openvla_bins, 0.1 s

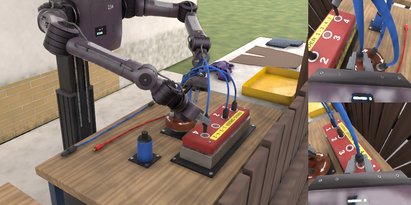R 177 61 1093, 70 44 56, 42 38 -82, 20. L 150 7 1285, -25 92 -31, -94 -15 32, 17. Base. Camera 1534, 1 -91 -42

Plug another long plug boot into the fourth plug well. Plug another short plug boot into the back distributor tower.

128 129 129 128 128 127 0 128 129 129 128 128 128 1 128 128 128
